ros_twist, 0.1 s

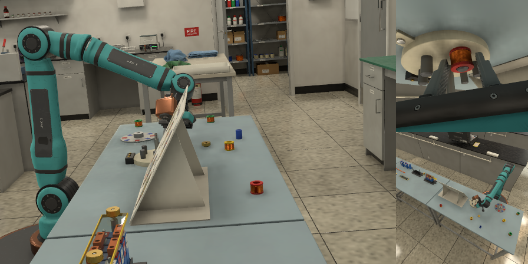R 505 -235 37, -29 -50 -81, 87 -50 0, 44. Base. Camera 420 -1960 488, 10 97 -23, 99 -12 -8

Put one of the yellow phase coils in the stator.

twist: {linear: {x: -0.002, y: -0.001, z: 0.048}, angular: {x: 0.00, y: 0.00, z: 0.00}}
gripper: {position: 0.044}
cmd_vel: {linear: {x: 0.000, y: 0.000}, angular: {z: 0.00}}
